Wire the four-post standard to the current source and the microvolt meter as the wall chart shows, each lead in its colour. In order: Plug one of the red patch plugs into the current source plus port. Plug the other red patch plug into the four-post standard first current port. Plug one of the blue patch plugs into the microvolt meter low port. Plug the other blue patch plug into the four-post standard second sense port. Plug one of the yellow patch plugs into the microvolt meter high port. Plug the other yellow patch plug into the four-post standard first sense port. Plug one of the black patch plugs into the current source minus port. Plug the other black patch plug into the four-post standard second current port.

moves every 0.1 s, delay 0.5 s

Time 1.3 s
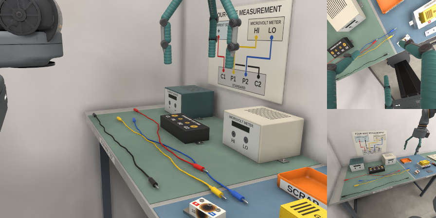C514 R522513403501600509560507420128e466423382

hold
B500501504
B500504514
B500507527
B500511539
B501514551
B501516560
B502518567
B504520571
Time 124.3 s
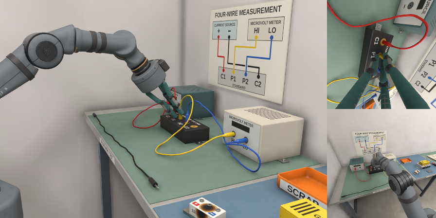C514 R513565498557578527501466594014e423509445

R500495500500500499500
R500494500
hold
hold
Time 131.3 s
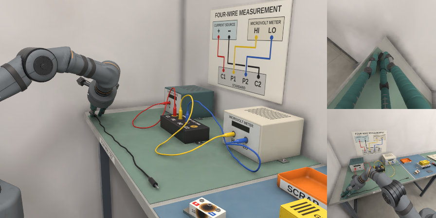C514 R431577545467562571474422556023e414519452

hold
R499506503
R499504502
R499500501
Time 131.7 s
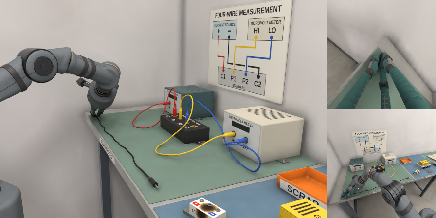C514 R430577545466561571473421555016e414519452

R500495500
R501488496
R503483493
R504486492
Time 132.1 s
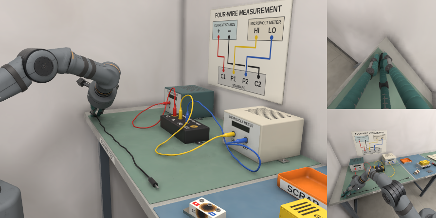C514 R430577545466561571473421555014e414519452

R504491494
R502496497500500501500
hold
hold
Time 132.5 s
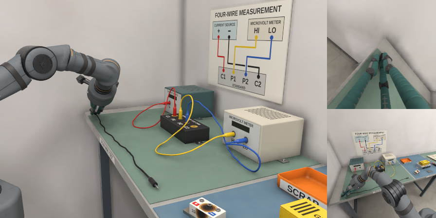C514 R430575545466562571473421556014e414517452

hold
hold
hold
hold
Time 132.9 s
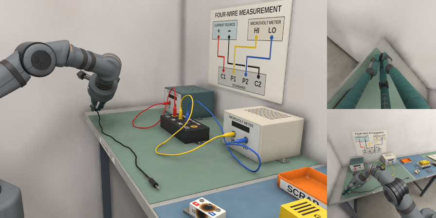C514 R432570542466562571474421556014e414515450

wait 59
R503496498499502500500
R506491497497504500500
R511487496494507500500
R517485497492510500500
R522485497491514499500
R525485497490517499500
R526486497491518499500
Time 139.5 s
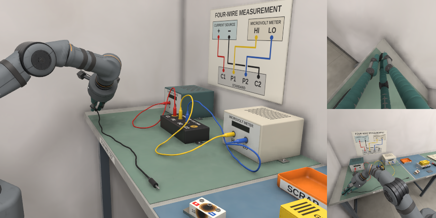C514 R432570542466562571475422556014e414514450

R527488498492519499500
R527490498493520499500e498496505
R527491498494520498500e498498506
R528492499495521497500e496498506
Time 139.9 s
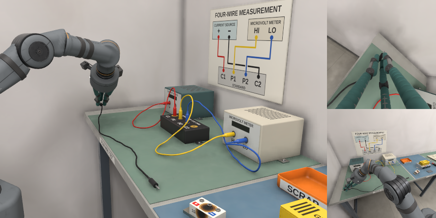C514 R439564540477570568484429568014e413508450

R528492499496521497500e497498507
R528495498498521497500e498501507
R529496498499521496500
R529497499501521495500
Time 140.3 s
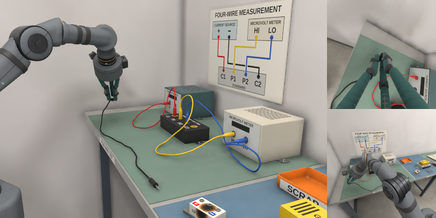C514 R451559539497579561504439579014e412504451

R529499499502521495500
R528501499503521495500
R528502499504521494500
R527504500505520494500
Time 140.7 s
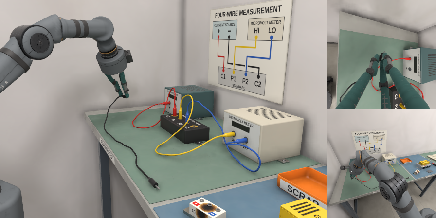C514 R463556538518582554527443578014e411504454

R527506500506519494500
R528509500507518493500
R527512500508516492500
R525515502508514493500
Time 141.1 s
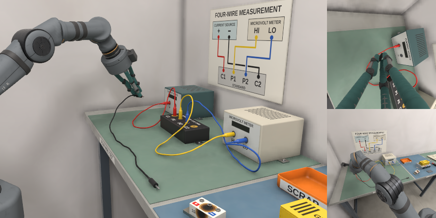C514 R475555538538580547544440567014e411507458

R523517502507512494500
R517517502505507496500
R511514502502503498500
R505507501
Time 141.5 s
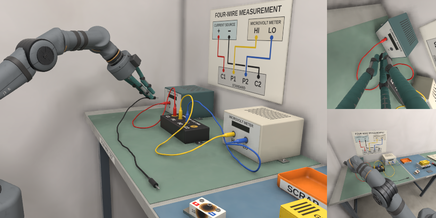C514 R489558537559571538556430544014e410514462

hold
hold
hold
hold
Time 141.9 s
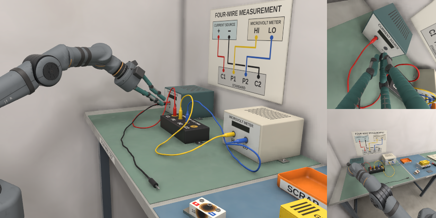C514 R498564538571563533556422528014e412525466

hold
hold
hold
hold
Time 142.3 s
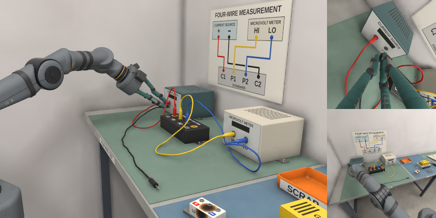C514 R500567539572561533555421526014e412527467

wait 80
R501500500
R502500501
R503501502
R504501503
R504500503501500500500
R505500502
R504500502
R504500503
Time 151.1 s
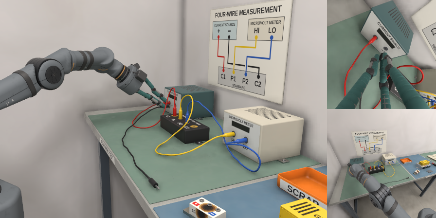C514 R500567539572561533556421526014e413527467

R505500503
R505500502
R504500501
hold
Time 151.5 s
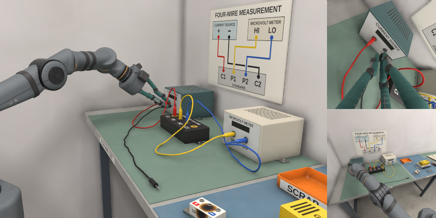C514 R502567540572561533556421525014e414527468

hold
hold
R506500502
R510500503
